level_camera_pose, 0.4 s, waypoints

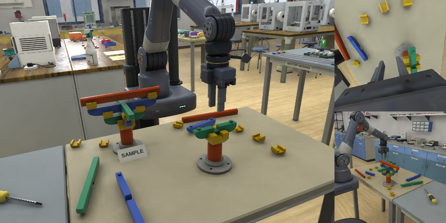R 137 278 720, 0 100 1, 43 1 -90, 34. Base. Camera 435, -2 38 93, 100 4 0
R534569430500600501543501410034 B500500500

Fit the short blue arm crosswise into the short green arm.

R533583464500600500554500416034
